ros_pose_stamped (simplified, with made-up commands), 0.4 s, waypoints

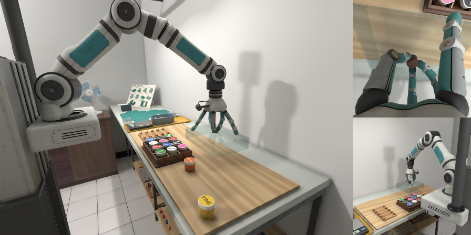R 647 -166 1005, 1 0 -100, 77 64 0, 19, tips 0 -17 146, 98 -32 141, 11 15 146, -10 15 147, -94 -30 143. Base. Camera 138 -745 1264, 45 85 -25, 88 -48 -4
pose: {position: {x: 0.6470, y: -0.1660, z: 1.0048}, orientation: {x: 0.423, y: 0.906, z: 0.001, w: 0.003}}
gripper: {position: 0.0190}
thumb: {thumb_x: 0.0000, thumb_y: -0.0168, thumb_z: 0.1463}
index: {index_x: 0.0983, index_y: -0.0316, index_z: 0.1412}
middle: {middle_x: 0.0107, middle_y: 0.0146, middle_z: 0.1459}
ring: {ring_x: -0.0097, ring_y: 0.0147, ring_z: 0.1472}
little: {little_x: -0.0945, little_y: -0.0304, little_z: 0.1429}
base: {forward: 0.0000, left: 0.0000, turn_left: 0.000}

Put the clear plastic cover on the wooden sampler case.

pose: {position: {x: 0.6134, y: -0.1388, z: 1.0288}, orientation: {x: 0.423, y: 0.906, z: 0.001, w: 0.002}}
gripper: {position: 0.0041}
thumb: {thumb_x: 0.0000, thumb_y: 0.0069, thumb_z: 0.1306}
index: {index_x: 0.1005, index_y: -0.0321, index_z: 0.1402}
middle: {middle_x: -0.0011, middle_y: -0.0014, middle_z: 0.1340}
ring: {ring_x: 0.0033, ring_y: -0.0062, ring_z: 0.1323}
little: {little_x: -0.0924, little_y: -0.0297, little_z: 0.1444}
